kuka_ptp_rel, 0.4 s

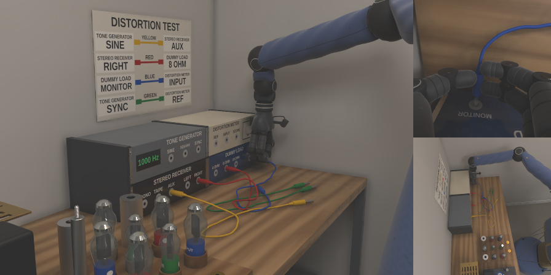R joints 104 44 -127 58 -71 22 -2, 919 -624 33, 1 0 -100, -28 96 0, 4, tips 0 -19 159, 15 6 160, -15 8 161. Torso joints 677. Base. Camera -6 528 403, 71 -68 -19, -69 -72 0

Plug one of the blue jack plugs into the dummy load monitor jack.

PTP_REL {A1 -0.39, A2 -1.44, A3 -0.24, A4 -2.35, A5 -0.34, A6 1.22, A7 -1.50}
GRIP(0.0)
SET_thumb({thumb_x 0.0, thumb_y 2.7, thumb_z -1.1})
SET_index({index_x 0.0, index_y -2.3, index_z -0.8})
SET_middle({middle_x 0.0, middle_y -1.4, middle_z -0.7})
